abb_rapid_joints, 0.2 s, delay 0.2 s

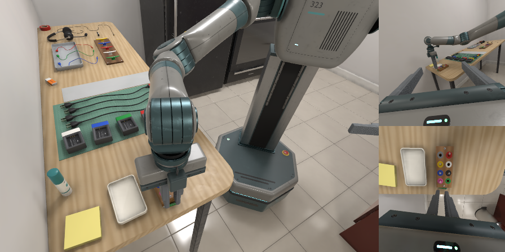R joints 69 32 -53 64 62 -103 -14, 750 -339 50, 0 0 -100, -60 80 0, 16. L joints 33 31 -22 108 107 -58 128, 598 51 215, 14 -99 -7, -99 -14 -8, 128. Torso joints 659. Camera 965 -260 514, -71 -16 -69, -27 96 6
T_ROB_R: MoveAbsJ [68.5,31.7,-53.4,63.8,61.9,-102.7,-14.1], vmax, fine, tool0;
T_ROB_R: g_MoveTo 15.8;
T_ROB_L: MoveAbsJ [32.8,31.2,-22.4,107.7,106.7,-58.3,127.9], vmax, fine, tool0;
T_ROB_L: g_MoveTo 128.0;
Set_torso [659.1];

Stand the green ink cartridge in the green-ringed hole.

T_ROB_R: MoveAbsJ [68.0,31.6,-53.5,63.6,61.7,-102.1,-14.3], vmax, fine, tool0;
T_ROB_R: g_MoveTo 45.3;
